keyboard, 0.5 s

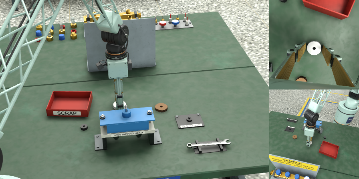R -99 1110 1521, 0 100 0, -10 0 99, 68. Base. Camera 1137, -2 57 82, 100 3 0

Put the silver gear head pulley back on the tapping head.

> f1 x53
